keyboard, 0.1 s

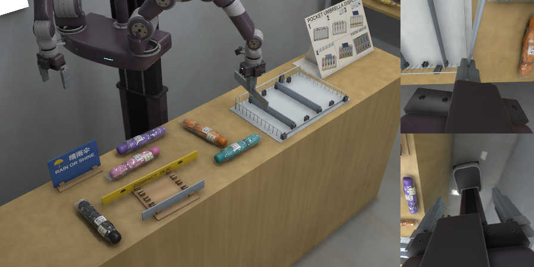R -569 1068 1629, 0 100 0, -88 0 48, 94. L 202 1162 1716, 0 100 0, -89 0 -45, 4. Base. Camera 2277, 0 63 77, 100 1 0

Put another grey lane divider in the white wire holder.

L> d14 r1 w19 q3 x4
